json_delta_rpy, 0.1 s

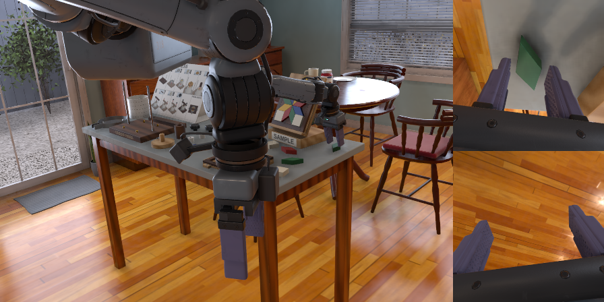R 356 -448 280, 0 0 -100, 0 100 0, 94. L 418 728 35, 14 18 -97, -80 60 0, 44. Base. Camera 496 -952 607, -28 90 -34, 96 28 -7

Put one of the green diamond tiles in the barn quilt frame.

{"left": {"position": {"x": 0.6, "y": 0.8, "z": -3.2}}}
